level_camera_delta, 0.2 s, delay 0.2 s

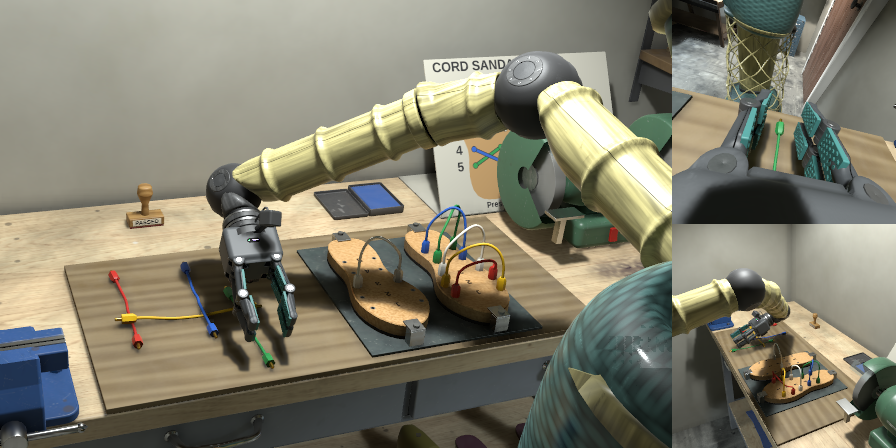R -34 734 1126, 30 43 -85, -94 0 -34, 42. Camera 1652, 4 46 89, 100 -8 0

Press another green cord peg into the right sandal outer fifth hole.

R500525489500494500483
